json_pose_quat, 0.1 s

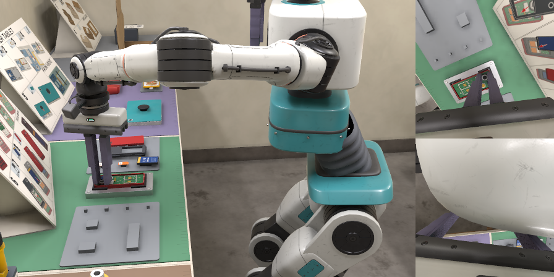R 185 -105 1059, 0 0 -100, 0 100 0, 128. L 497 294 837, 0 0 -100, 100 1 0, 15. Base. Camera 88 1206 1371, 16 -90 -41, -99 -17 -1
{"right": {"position": [0.185, -0.105, 1.059], "rotation": [0.000, 0.000, 1.000, 0.000], "gripper": 0.128}, "left": {"position": [0.497, 0.294, 0.837], "rotation": [0.001, -0.705, -0.709, -0.001], "gripper": 0.015}, "base": [0.000, 0.000, 0.000]}

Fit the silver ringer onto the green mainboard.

{"right": {"position": [0.185, -0.104, 1.059]}, "left": {"position": [0.497, 0.294, 0.836], "gripper": 0.030}}
